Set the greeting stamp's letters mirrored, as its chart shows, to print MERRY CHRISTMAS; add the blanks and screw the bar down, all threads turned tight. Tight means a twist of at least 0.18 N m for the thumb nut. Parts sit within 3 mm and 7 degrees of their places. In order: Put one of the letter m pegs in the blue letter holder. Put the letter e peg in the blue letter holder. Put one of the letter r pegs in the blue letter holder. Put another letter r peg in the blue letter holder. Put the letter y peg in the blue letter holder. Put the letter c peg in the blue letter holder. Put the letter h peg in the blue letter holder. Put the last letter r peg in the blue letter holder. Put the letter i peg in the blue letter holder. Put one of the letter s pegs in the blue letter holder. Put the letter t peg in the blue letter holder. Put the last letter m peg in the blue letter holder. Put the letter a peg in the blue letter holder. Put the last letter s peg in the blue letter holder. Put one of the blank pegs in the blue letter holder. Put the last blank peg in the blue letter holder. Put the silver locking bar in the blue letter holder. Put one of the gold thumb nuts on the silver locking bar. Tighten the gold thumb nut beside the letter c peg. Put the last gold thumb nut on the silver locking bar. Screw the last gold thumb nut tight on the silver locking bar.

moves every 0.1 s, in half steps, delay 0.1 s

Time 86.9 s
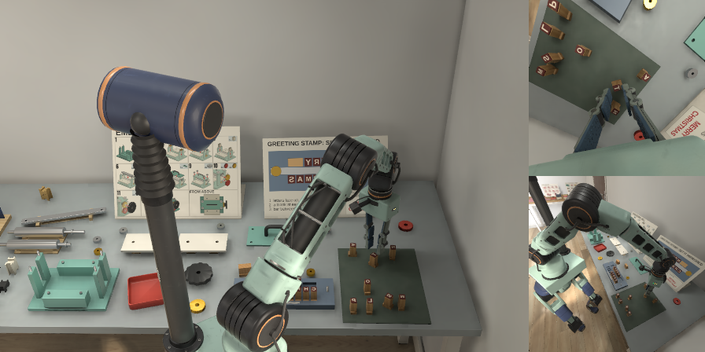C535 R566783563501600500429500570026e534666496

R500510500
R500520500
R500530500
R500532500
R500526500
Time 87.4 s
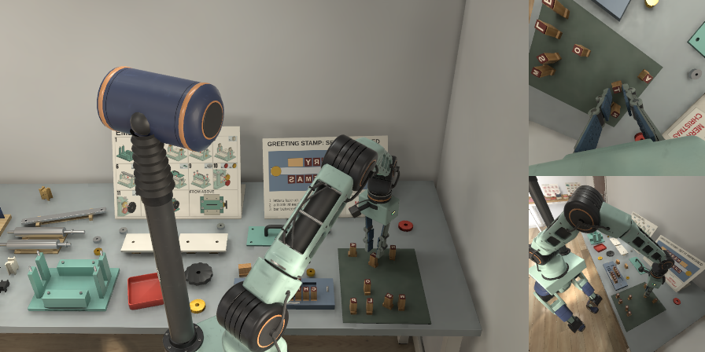C535 R566787563501600500429501570026e535668497

R500518500
R500508500
hold
hold
hold
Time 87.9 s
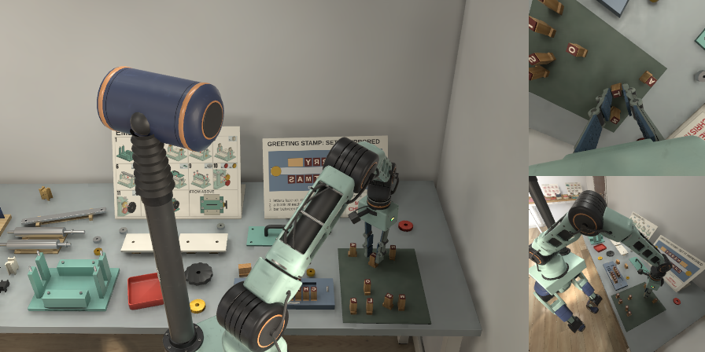C535 R566791563501600500429500570026e535670498

hold
R500500500500500500483
hold
hold
hold
hold
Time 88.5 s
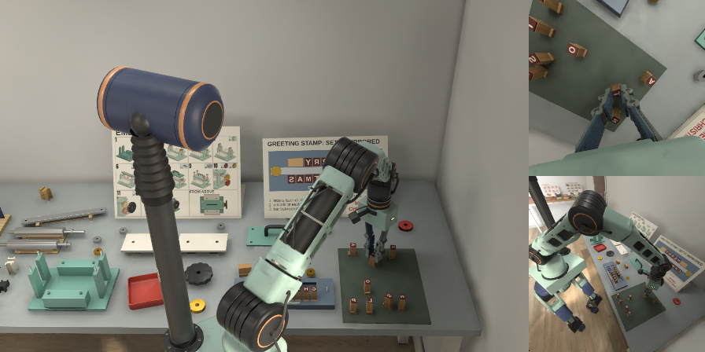C535 R566791563501600500429500570017e535670498

hold
R500492500
R500476500
R500454500
R498432500
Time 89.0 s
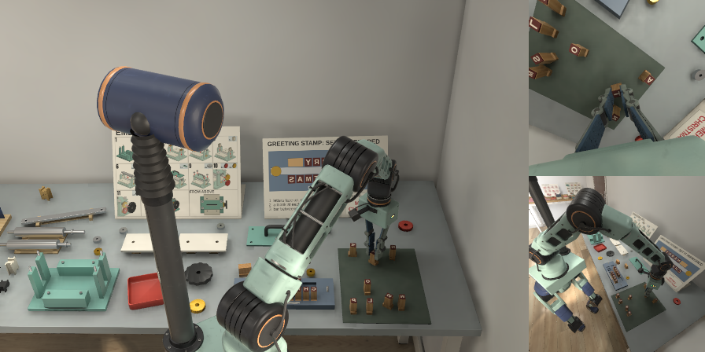C535 R566787563501600500429500570016e535669497

R485428494500504500500
R460442481500510500500
R431462469500518500500
R406478460498526500500e449446470
R391490452498534502500
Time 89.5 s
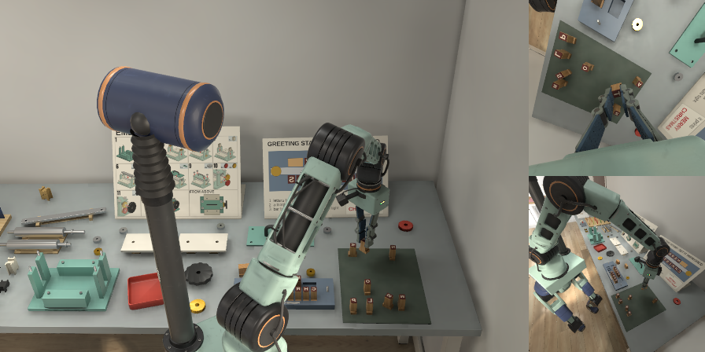C535 R555773558502600501436500577016e527657491

R389496450498540502500
R389498450500544502500
R389500450500544502500
R389500450498544502500
R387500450498544502500
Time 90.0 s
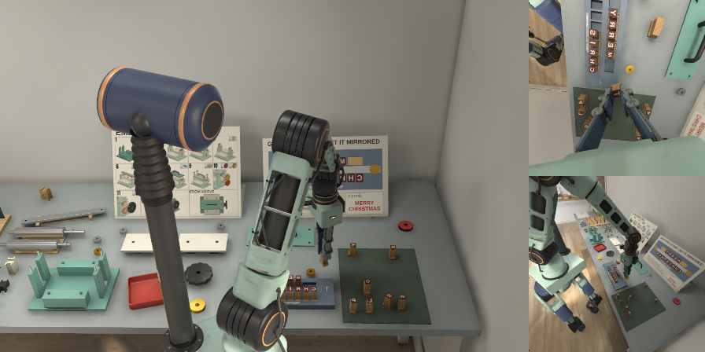C535 R525772545501600501470499595016e509643482

R391502452500540502500
R397504455500534502500
R410512461500526502500
R429522469498516502500
R456536480498508502500
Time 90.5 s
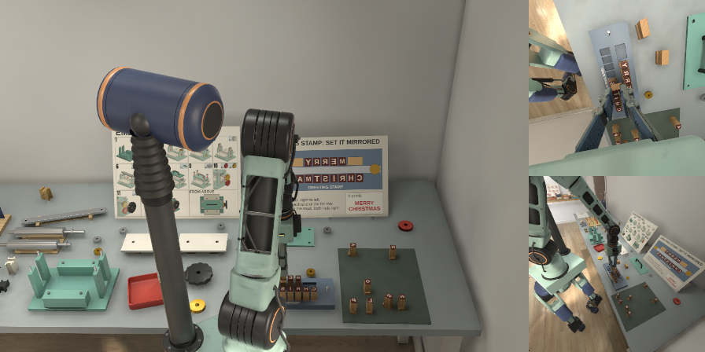C535 R497774533501600501501499600016e495637475

R481552492500504502500
R496554498
R500540500
R500522500
hold
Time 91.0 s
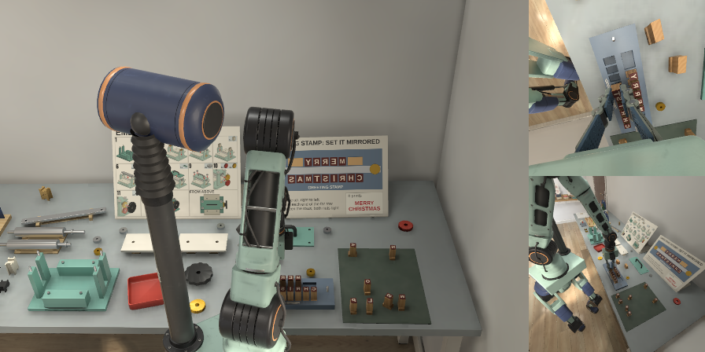C535 R493785531500600500504500600016e495641484

hold
hold
R500502500
R500504500
R500508500
R500510500
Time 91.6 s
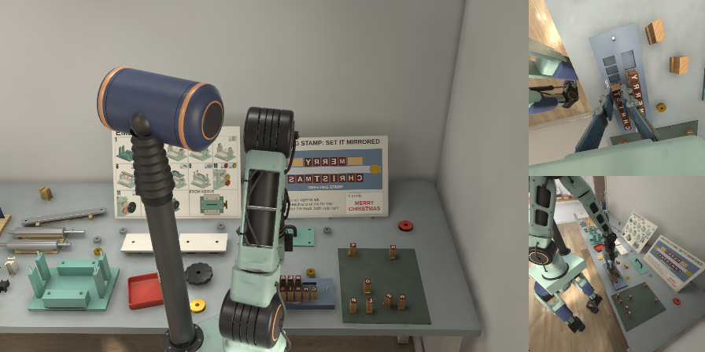C535 R493786531500600501504499600016e495641485

R500512500
R500512498
R500512498
R500510498
hold
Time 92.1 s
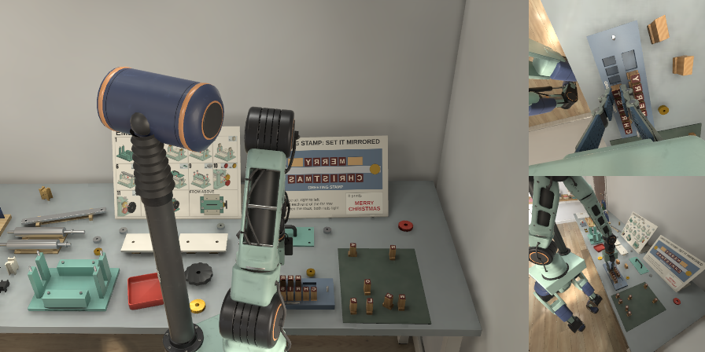C535 R493790531500600501503499600016e495643488

hold
R500502498500500500510
R500502500500500500509
hold
hold
R500498500
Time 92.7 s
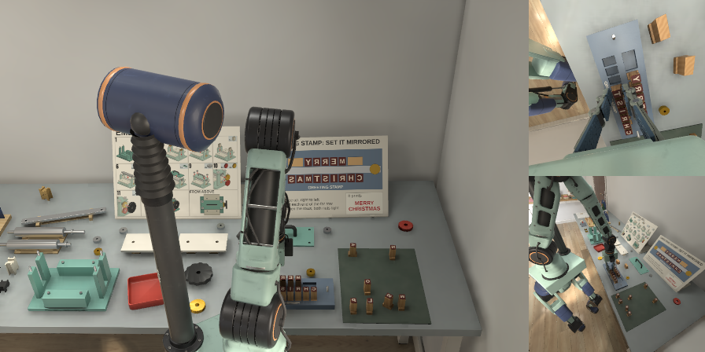C535 R493790531500600501504499600026e495643488

R500482500
R502464498
R516452498
R539452495
R575466493498502500500
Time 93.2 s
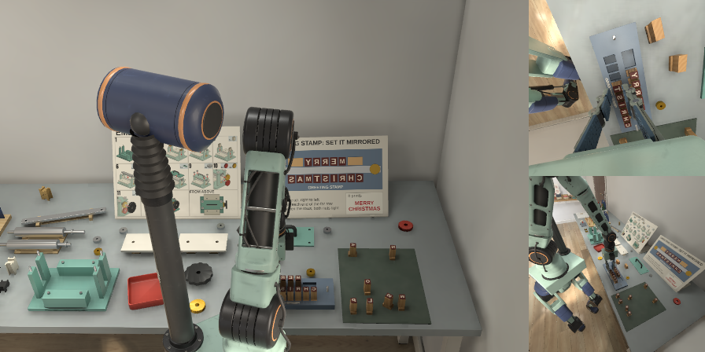C535 R495783531501600501503499600026e495640482

R608480489
R626492487
R631498486500502500500
R627500485
R631500486500502498500
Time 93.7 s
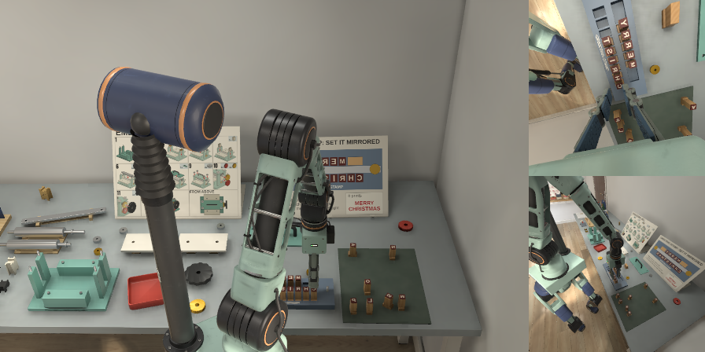C535 R523778528500600501505499600026e504639476

R633500486500502498500
R629502486e563522498
R629502486500502498500e565526498
R626504487e561530499
R606512489500502498500e554532503
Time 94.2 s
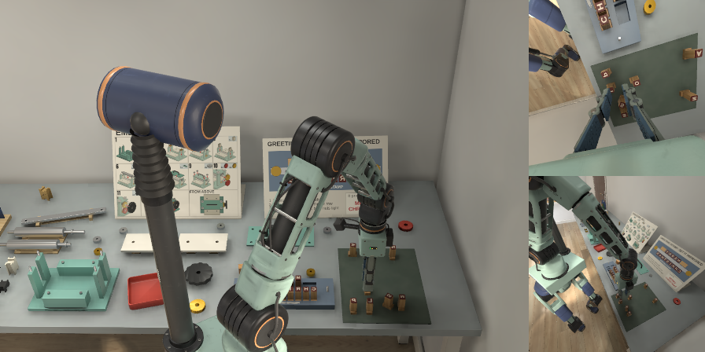C535 R558778524500600500507500600026e521645476

R586518490
R555520495
R527520497
R508512499
R500504500
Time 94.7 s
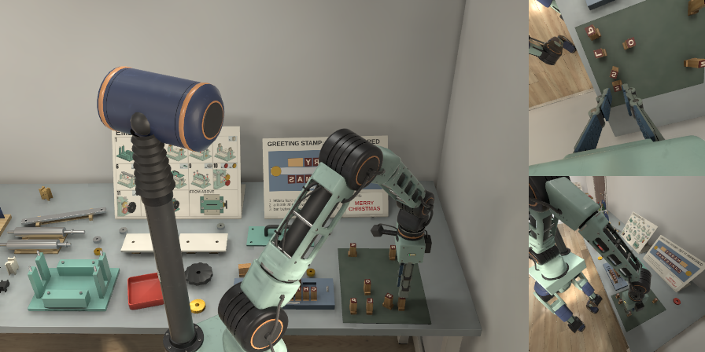C535 R578782522500600500507500600026e532652477

hold
hold
R500510500
R500520500
R500530500
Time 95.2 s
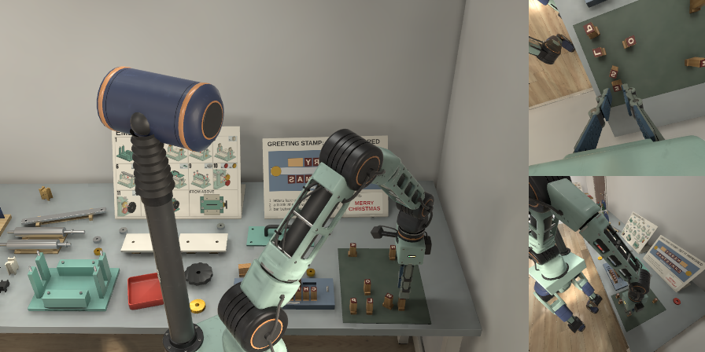C535 R578784522501600500507499600026e533653477

R500532500
R500526500
R500518500
hold
hold
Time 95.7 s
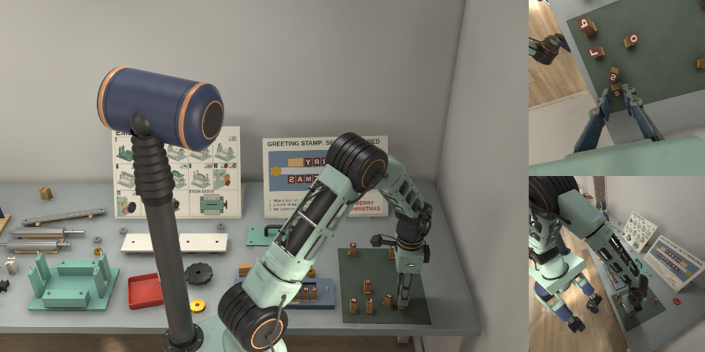C535 R578791522501600500507500600026e535656480

hold
R500500500500500500483
hold
hold
hold
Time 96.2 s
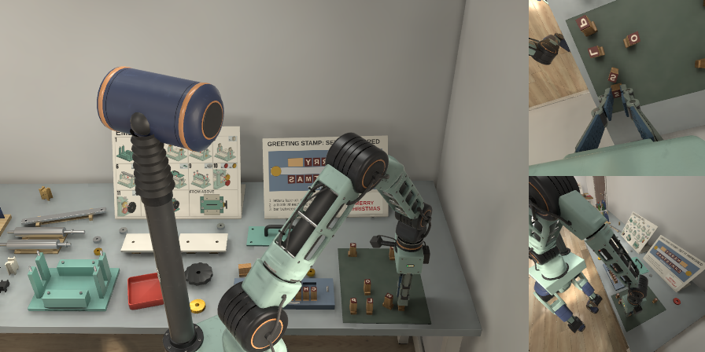C535 R578791522501600500507500600017e536656480

hold
hold
R500492500
R500476500
R498454500
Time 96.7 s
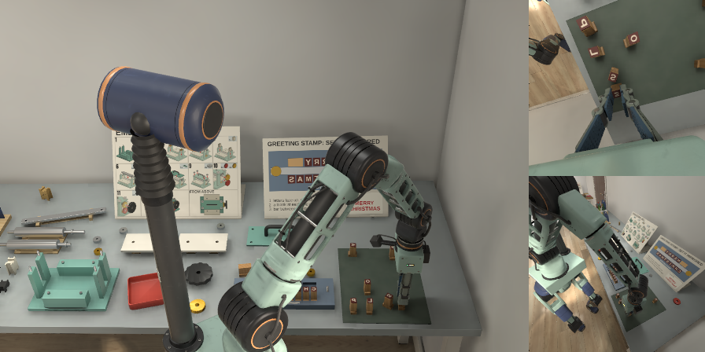C535 R578790522501600500507500600016e535656480

R498430500500498500500
R484428502500486500500
R459442505498470502500
R433464508498450502500
R410480511500426502500
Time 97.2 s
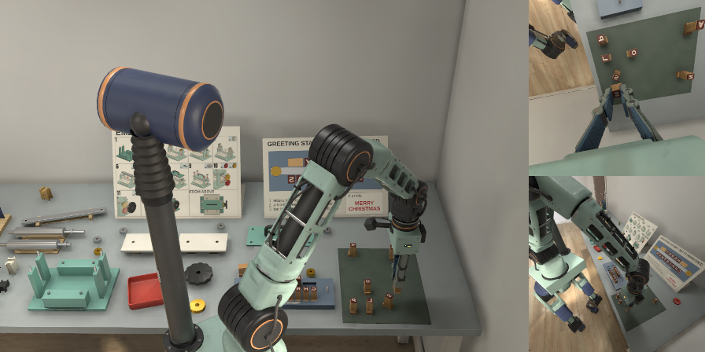C535 R572774522501600500492500600016e527648474

R398490512500410502500
R404496510500404500500
R412500509500402502500
R416500508500402502500
R418500508500400502500
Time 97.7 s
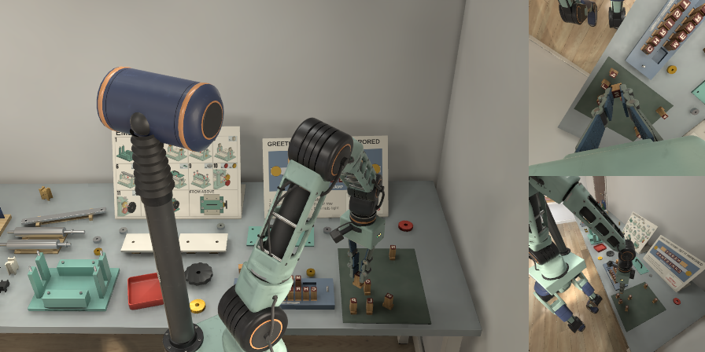C535 R547772525501600500419501558016e518641469

R420500508500400502500
R422500509500400502500e495496491
R424500509500400500500e497498494
R422500509500400500500e496498498
R418500510500400500500
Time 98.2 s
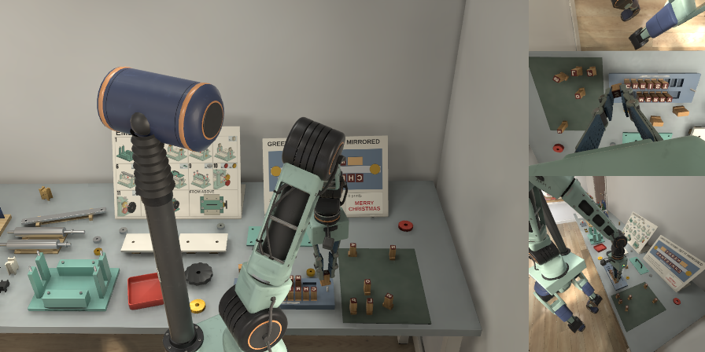C535 R525772528501600501405501468016e514639467

R414500510500402502500
R408500509500402502500
R406502509500408502500
R408506511500420502500
R418512510500436502500
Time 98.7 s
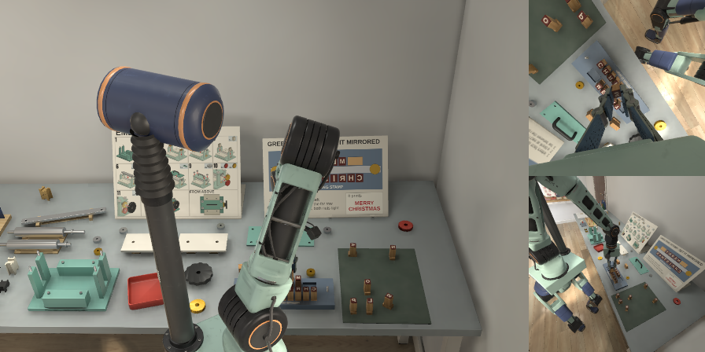C535 R501772530501600501466501406016e513639469

R433520508500454500500
R455536505502474502500
R480554502502488502500
R496554501
R500538500
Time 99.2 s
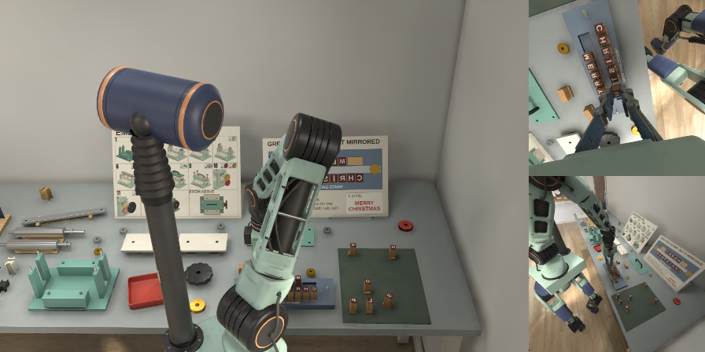C535 R488782532500600501496501400016e514644480

R500520500
R500508498
hold
hold
R500500500
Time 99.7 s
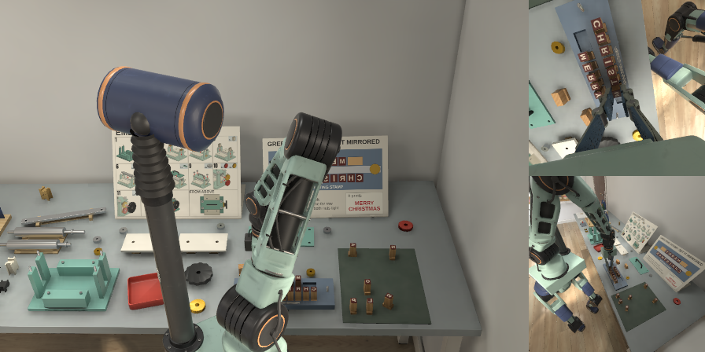C535 R488786532500600501496501400016e515646484

R500502500
R500504502
R500506502
R500510500
R500512500
R502512498
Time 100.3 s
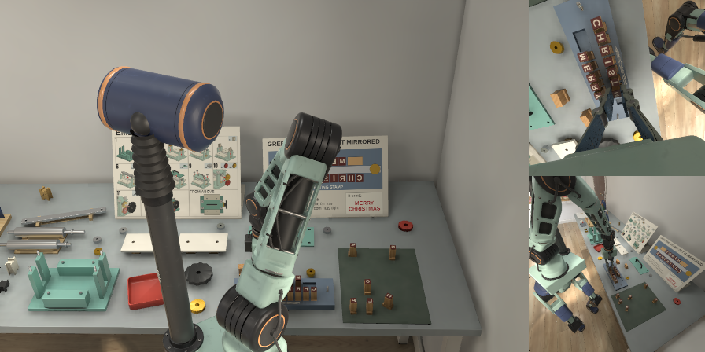C535 R488787532500600501496501400016e515647485

R500510498
R500510498
hold
hold
hold
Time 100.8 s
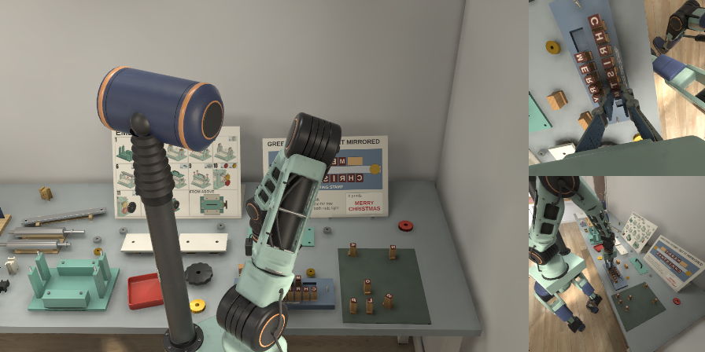C535 R488790532500600501496501400016e515648487

R500500500
R500500500500500500510
R500500500500500500509
hold
hold
R500496500
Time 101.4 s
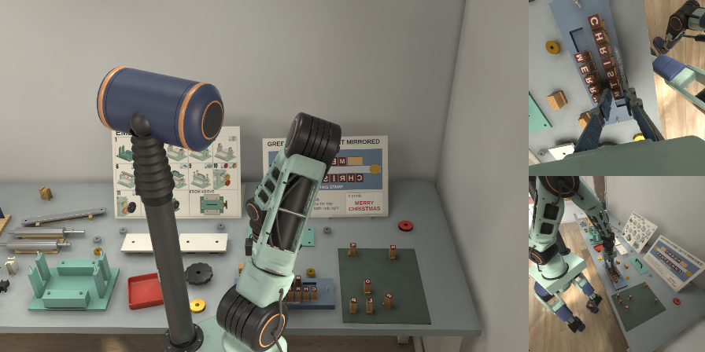C535 R488790531500600501496501400026e515648487

R500480500
R504464502500502500500
R513454510500508500500
R530454522498518500500
R557466541498534500500
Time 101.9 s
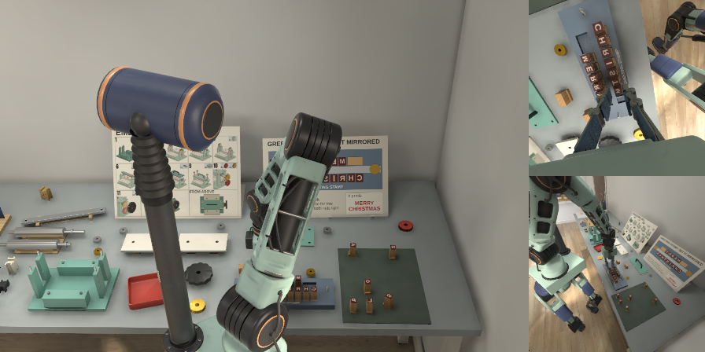C535 R490783532500600502493502400026e515645482

R584482557500550500500
R599494567500568500500
R604498569500584500500
R604500571500592500500e531532530
R602502571500594498500
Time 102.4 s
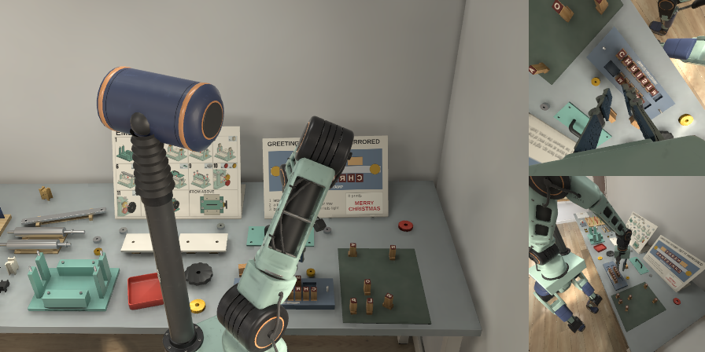C535 R509778545500600501451501413026e521648483

R606502571500594498500
R602502571502588498500
R597502564502576498500
R586506557502560498500
R571514549502544498500
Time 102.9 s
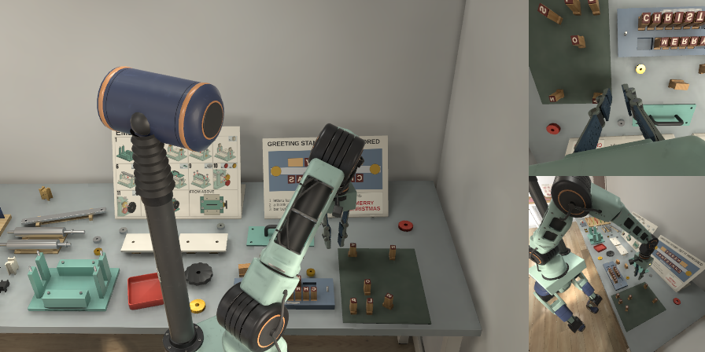C535 R539778566500600500401500486026e528659493

R556520539500528498500
R534520522500516498500
R515518510502508498500
hold
hold
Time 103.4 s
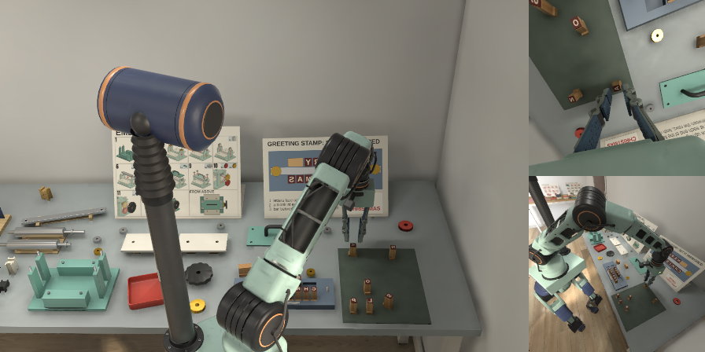C535 R552783574500600500401500511026e532669501

hold
R500510502
R500520502
R500530500
R500532500
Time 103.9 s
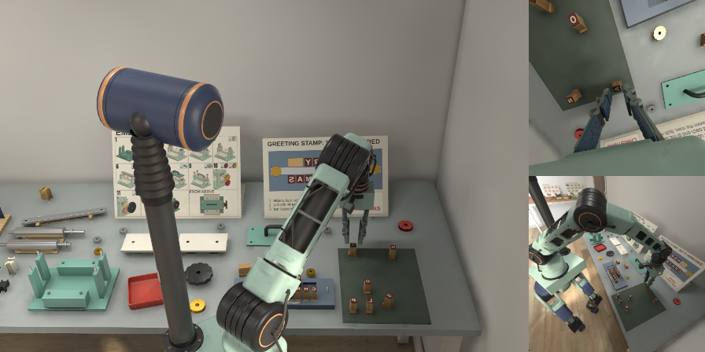C535 R552785575501600501401500511026e532670501

R498528500
R498518500
hold
R500502500
hold
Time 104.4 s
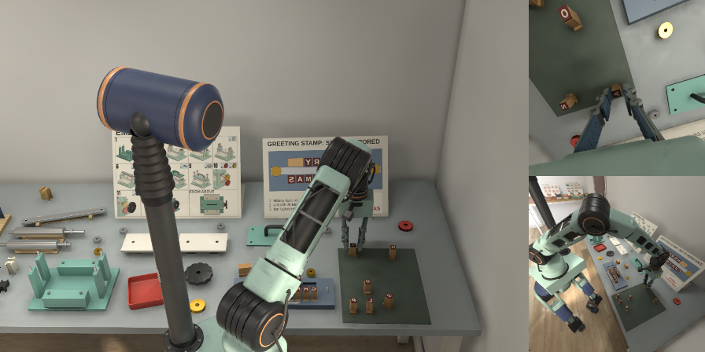C535 R552791574501600501401500511026e533673503

hold
R502500500500500500483
hold
R500500500
hold
hold
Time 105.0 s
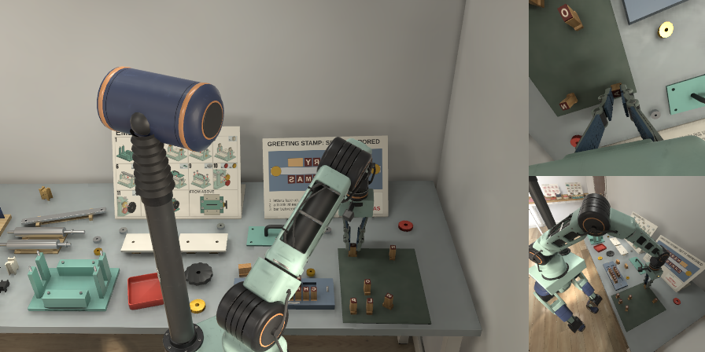C535 R552791574501600501401501511017e533673503

hold
R500490500
R500476500
R500454500500498500500
R498430498
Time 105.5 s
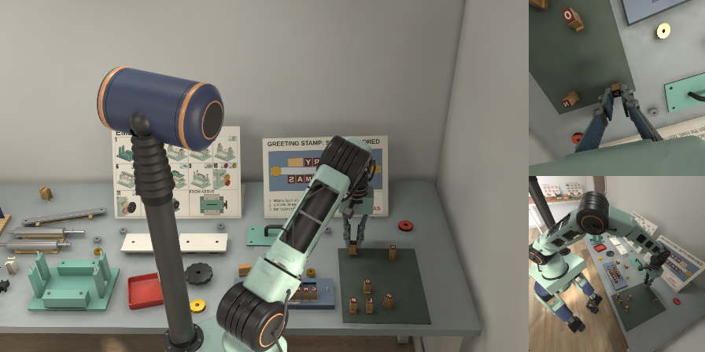C535 R552789575501600501401501511016e532672502

R483426490500492500500
R459442475500480500500
R432464459498464500500
R412480445498446500500e477450455
R397490435498432500500
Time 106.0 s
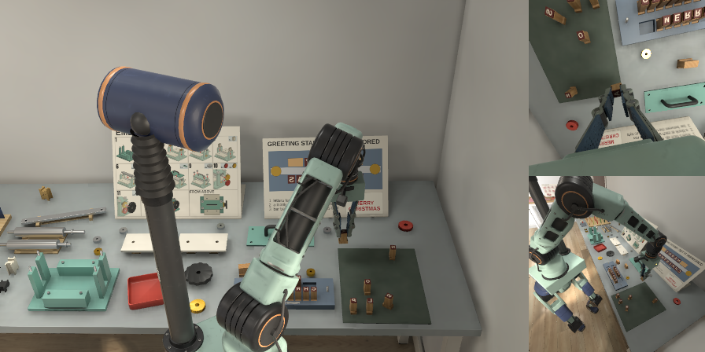C535 R544773570501600501400501496016e527659494

R393496432498422502500
R393500434498414502500
R395500437498410502500
R393500434498412502500
R393500434498416502500
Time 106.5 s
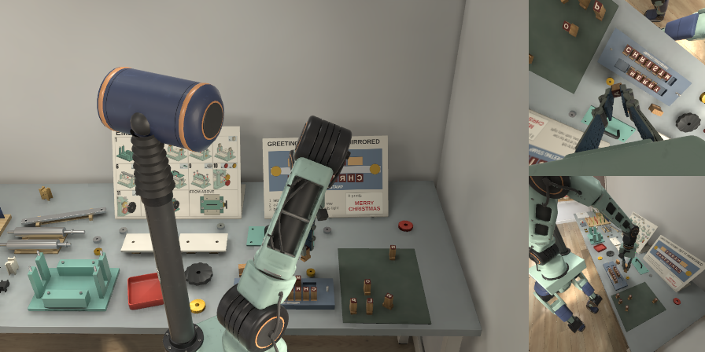C535 R513772550501600501436502423016e519647482

R397502437500424502500
R405504440500436502500
R416510447498452502500
R434520460498468502500
R455536474500480502500
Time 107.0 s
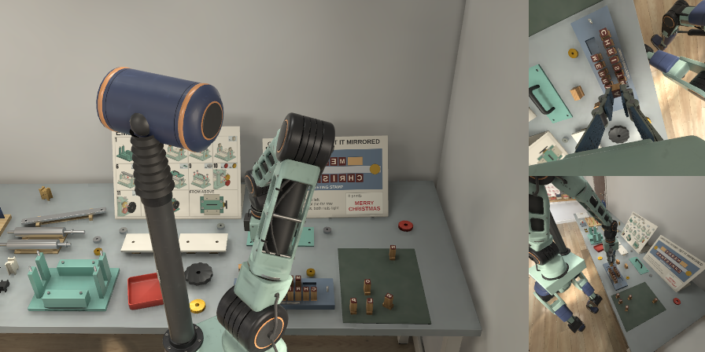C535 R487774534501600501490501401016e511641476

R477554487500492502500
R492556497
R500542500500500500500
R502522500
hold
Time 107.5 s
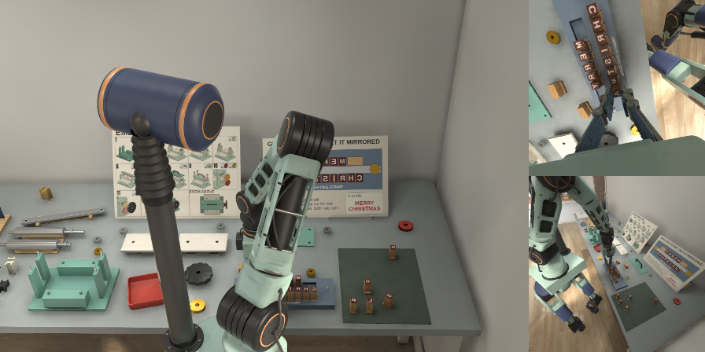C535 R483786532500600501496501400016e511646485

R500500500
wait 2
R500502500
R500504500
R500506500
R500510500
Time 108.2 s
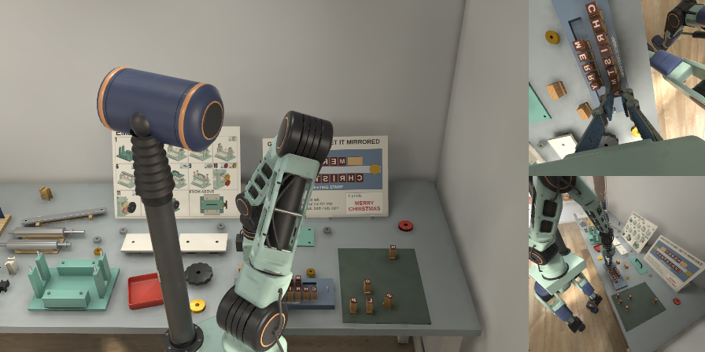C535 R483786532500600501496501400016e511646486

R500512500
R500512500
R500512498
R500510498
hold
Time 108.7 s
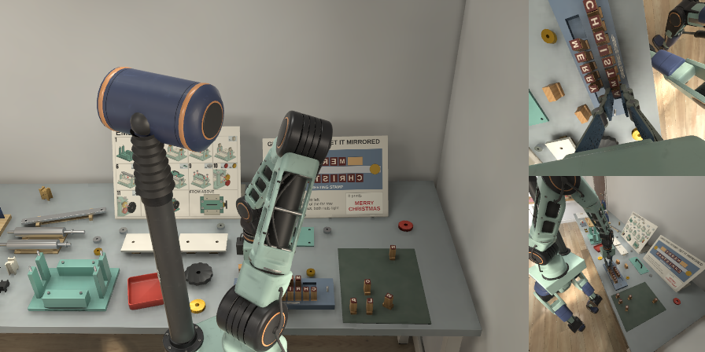C535 R483789532500600502496502400016e511647489

hold
R500500498500500500510
R500500498500500500509
hold
R500500502
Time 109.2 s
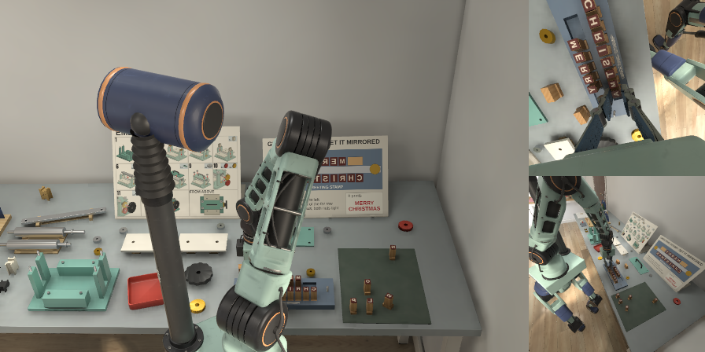C535 R483790531500600502496502400025e511648489

hold
R500488500
R500472500
R510458499500506500500
R524452499500512500500
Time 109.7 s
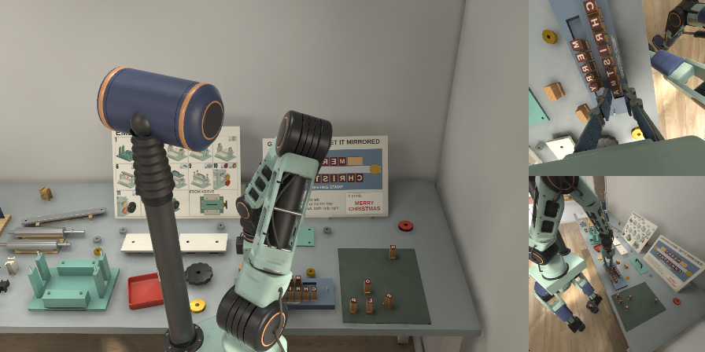C535 R483787531500600502496502400026e511646487

R555458495498528502500
R586474490498548502500
R610488489500568500500e521492458
R620496489500584500500e520496468
R622500489500598500500e517498478
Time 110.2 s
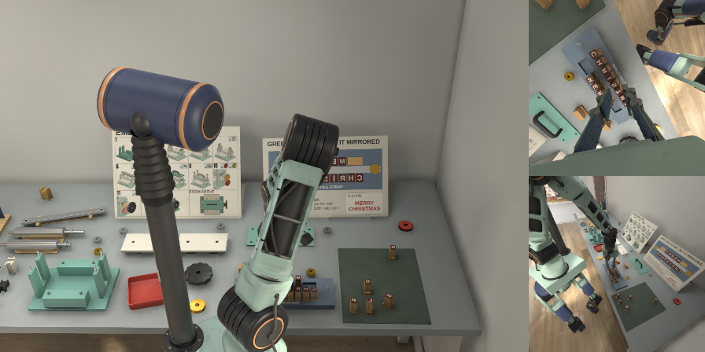C535 R500778530500600501462501408026e514641473

R616500490500600500500
R614500490498602498500
R612500490498600498500
R614500490498600498500
R619500486500598498500
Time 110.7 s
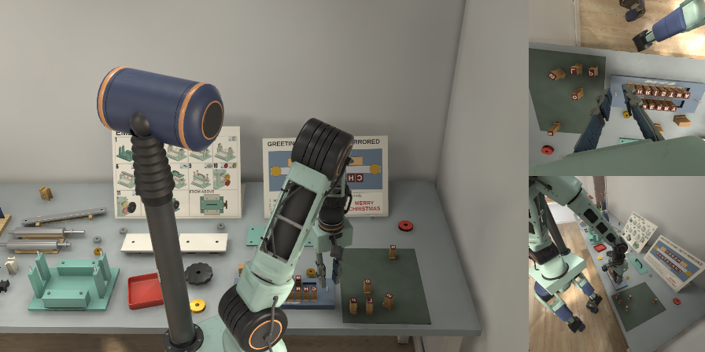C535 R533778527500600501403500477026e519642470

R616502488500588498500
R606504489500572498500
R590510491500554498500
R575516493500540498500
R551520496500524498500
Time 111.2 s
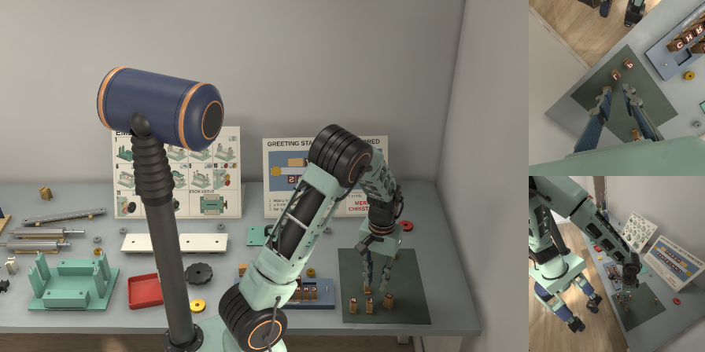C535 R562779524500600501413500550026e528647471

R529520497500512498500
R510514499500504498500
hold
hold
hold
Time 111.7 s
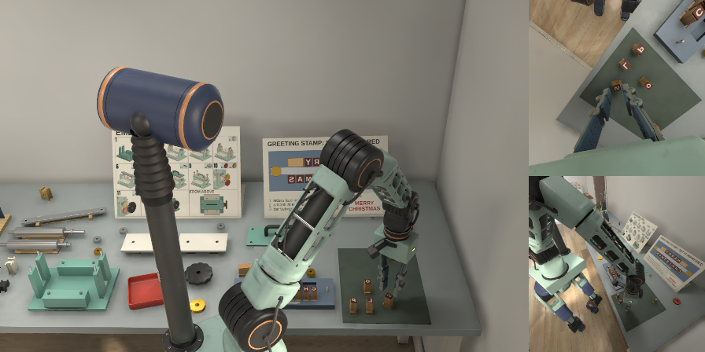C535 R570783523501600501420500560026e532651473

R500510500
R500520500
R500530500
R500532500
R500528500
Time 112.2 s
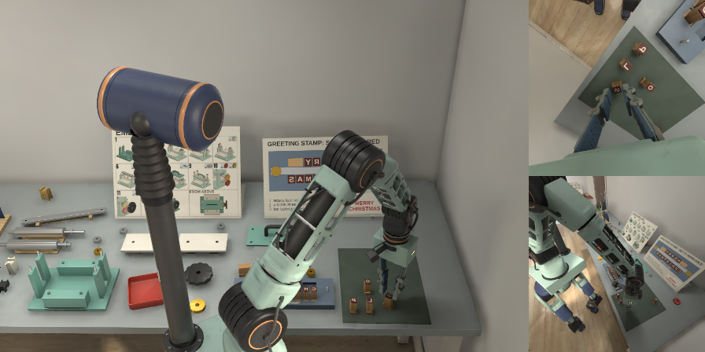C535 R570787523501600500420501560026e533652475

R500518500
hold
R500502500
hold
hold
R500500500500500500483
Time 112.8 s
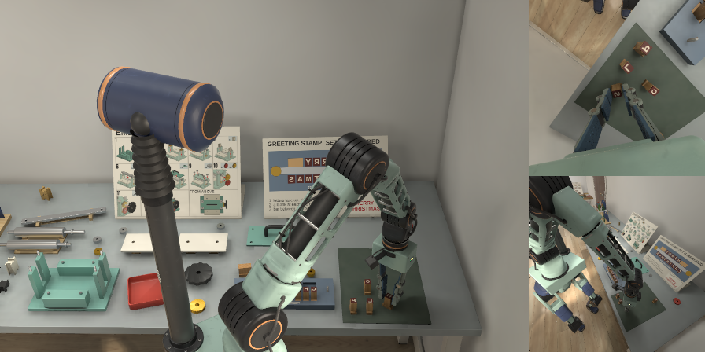C535 R570791523501600501420501560026e535654477

hold
hold
hold
hold
hold
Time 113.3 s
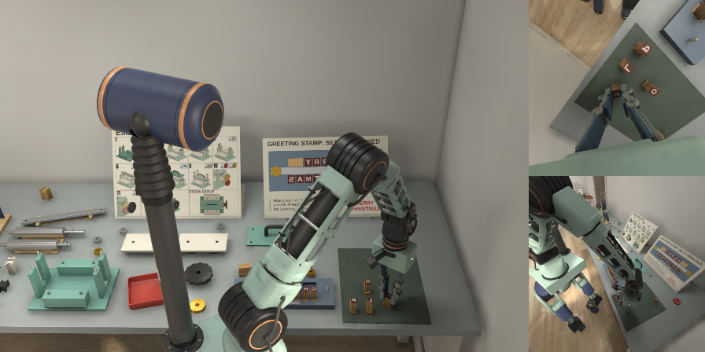C535 R570791523501600501420501560016e535654477

R500492500
R500476500
R500452500
R498430500500498500500
R482428502500490500500
